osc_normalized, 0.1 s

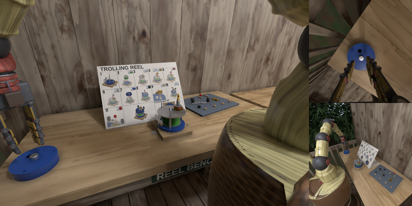R 519 526 93, -1 0 -100, 43 -90 -1, 40. Camera 9 408 361, 77 -52 -38, -56 -83 -1

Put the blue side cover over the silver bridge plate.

[0.009, -0.002, -0.057, 0.005, -0.007, 0.007, 0.40]
